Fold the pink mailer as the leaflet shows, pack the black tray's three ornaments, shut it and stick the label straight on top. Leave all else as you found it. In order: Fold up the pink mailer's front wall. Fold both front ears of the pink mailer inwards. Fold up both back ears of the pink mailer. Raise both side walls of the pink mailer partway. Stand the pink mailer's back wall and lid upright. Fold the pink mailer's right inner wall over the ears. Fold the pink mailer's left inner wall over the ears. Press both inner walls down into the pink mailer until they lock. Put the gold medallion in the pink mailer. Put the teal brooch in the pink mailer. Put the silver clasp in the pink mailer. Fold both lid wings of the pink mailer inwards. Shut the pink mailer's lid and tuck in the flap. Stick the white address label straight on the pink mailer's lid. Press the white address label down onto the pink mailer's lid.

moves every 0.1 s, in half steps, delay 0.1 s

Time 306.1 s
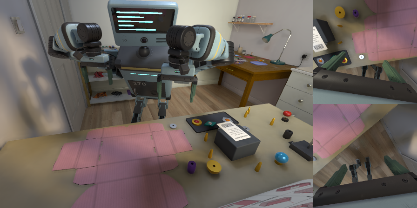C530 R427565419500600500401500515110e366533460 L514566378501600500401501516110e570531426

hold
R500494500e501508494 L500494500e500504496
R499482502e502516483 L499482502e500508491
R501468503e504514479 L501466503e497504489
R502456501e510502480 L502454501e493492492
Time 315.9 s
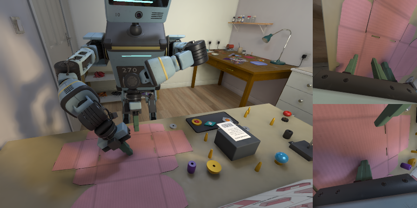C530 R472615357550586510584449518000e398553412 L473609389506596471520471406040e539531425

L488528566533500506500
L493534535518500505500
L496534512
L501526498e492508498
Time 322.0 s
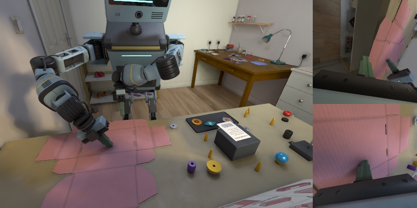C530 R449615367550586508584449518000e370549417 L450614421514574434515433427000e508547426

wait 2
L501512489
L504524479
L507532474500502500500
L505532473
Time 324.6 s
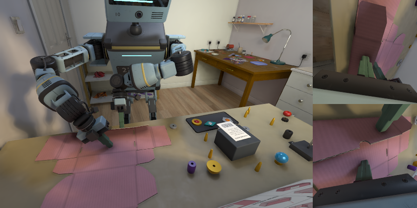C530 R449615367550586508584449518000e370549417 L457610388510581442514441421000e524542424

hold
hold
hold
hold
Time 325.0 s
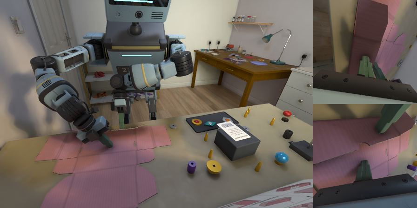C530 R449615367550586508584449518000e370549417 L457610388510581442514441420000e524542424

hold
hold
hold
hold
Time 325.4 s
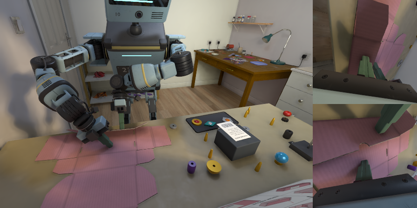C530 R449615367550586508584449518000e370549417 L457610388510581442515441420000e524542424

hold
L502498501
L499486515498498499500
L497480528e496480500
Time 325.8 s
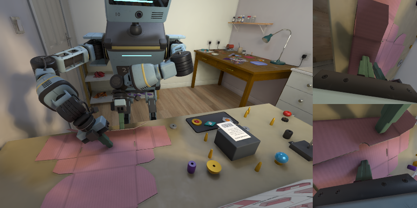C530 R449615367550586508584449518000e370549417 L457609389510581442515441421000e524541424

L495480536496500498500
L494486542496500498500
R498514508 L490494545496500500500
R498496508 L492498545496500500500
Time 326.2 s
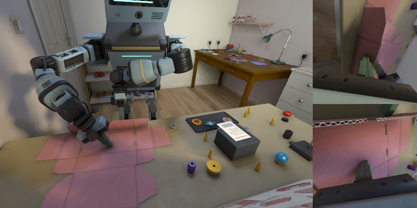C530 R449615367550586509584449518000e370549417 L455606397511579440515439422000e522539424

R493472510504502505510 L497496548498500499510
R468446510508524511508 L522474550508500502500
R440432512511548517514 L551452545521500504532
R419438517511566522500e433426537 L582454520536500505500
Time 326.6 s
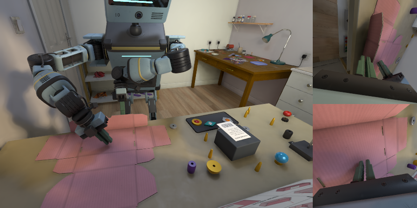C530 R446609369547588508587453510006e367545418 L456603406511579440515439422010e523537424

R407448519510576523512e432426544 L599472495544500507516
R401452521510580521500e436438550 L586504482539500507500
R404456524507582517508e441450553 L558532479527500505500
R409464536502584513500 L528542481512500502500
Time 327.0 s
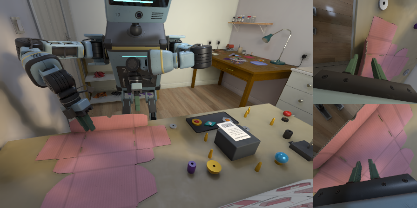C530 R424595373530595491582469452028e349527431 L476599407506594466517466408040e550536427

R420482555501584512510 L512542486
R437498569496580507500 L502524492
R450512578494576503500e446524555
R466532561493560501500e461548536
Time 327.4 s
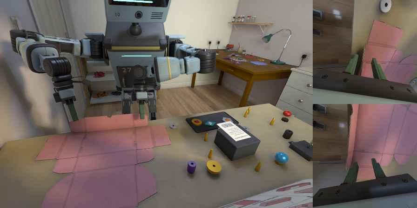C530 R408592386513596476541472413040e336526444 L479606404506595470517469406040e551540428

R477552531495540502500e482540513
R489554508497522501500e500526496
R498542495e505514491
R501524494
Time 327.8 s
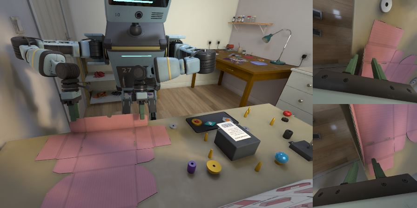C530 R403602392506595469517469407040e334533445 L479605404506595469517469407040e551539428

R502512496
hold
hold
hold
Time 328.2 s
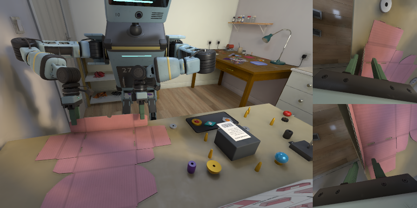C530 R404604391506595469517469407040e335533444 L479605404506595469517469407040e551540428

R497500501500500500489 L499500502500500500489
R496502500500500500480 L499500502500498500480
L496500503
R496500500500500500478 L496500503500500500479
hold
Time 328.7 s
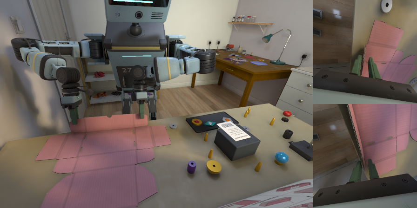C530 R403605391506595469517469407020e334533444 L478605405506595469518469407020e551540427

R500500500
hold
R500500500500498500500 L500500500500502500500
R501498498500486504500 L500500500502512496500
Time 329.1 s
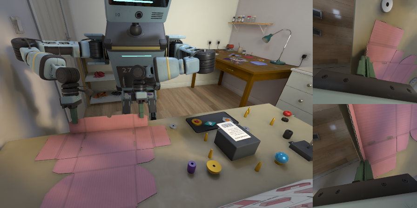C530 R403605391506595469518469407002e334533445 L478605405506595469517469407002e551540427

R503498495500472509500 L499498497502526492500
R505496494497454514500 L497496496503542486500
R508494493495438518500e508490493 L496494495505558482500
R513494493495430522500e507484490 L491494495505566478500
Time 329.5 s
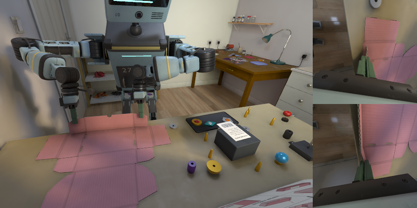C530 R404604390506595470550471418002e335532444 L478604404506595470486471405002e550537427

R514494494495426522500e510486489 L487494495505568478500
R518494496495426522500e514486487 L483494498505568478500
R521494499495426522500e517488484 L480494499505570478500
R522496505495426522500e514488487 L479496501505570478500
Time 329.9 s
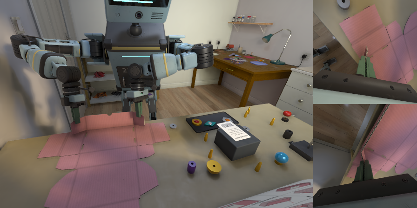C530 R407602389507595470586479453002e337530442 L475603403507595470442479422002e547534427

R524496506495428522500 L477498501505570478500
R524498510495428522500 L475498505505568478500
R525498513495426522500 L473500509505568478500
R523500516495426522500e515486488 L472502510505568478500e469484495
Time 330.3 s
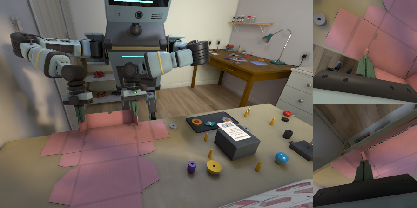C530 R412601391507595470600495507002e340528439 L470602404507595470408495462002e541530426

R521500520495426522500e511484492 L473502513505570478500e466482496
R521502524495426522500e511486492 L473504517505570478500
R519504528495426522500e514488491 L474504520505570478500
R516504531495426522500e507498495 L474506525505570478500
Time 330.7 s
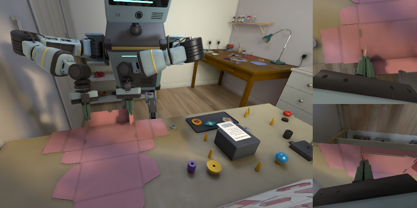C530 R417602395508595470580512559002e343525436 L464602407507595470402512513002e534527425

R513506532495428522500e499512497 L475506527505568478500
R507506531495432522500 L479508527505564478500
R503506529496440521500 L483508525505558482500
R502504522497456514500 L489506521505544487500
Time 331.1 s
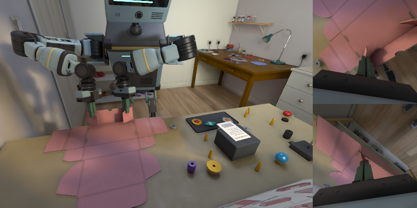C530 R420603403509595470532526591002e344525436 L458603413508595470426526562002e526525425

R500502513499470511500 L494504515502528492500
R497502505 L499504506500514496500
R497502501501496503500
hold
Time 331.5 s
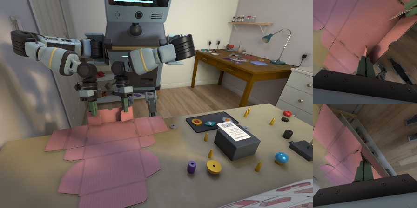C530 R420603405509595470517528594002e344525436 L456604415509595470437528572002e524525425

hold
R496500498500502500500 L504502500499496502500
R496500495502512496500 L505500498500488504500
R494498490504524493500 L509500496498476508500
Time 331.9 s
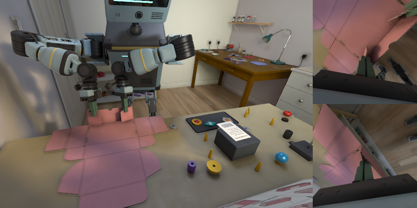C530 R420603405509595470520528594002e344525436 L457604415509595470434528570002e524525425

R492496485504542488500e496500503 L514498491497458514500
R487496482504556484500e492500507 L519496490495446518500
R483496480506564480500 L523496490494438520500
R482496479507568479500 L525496491494432520500
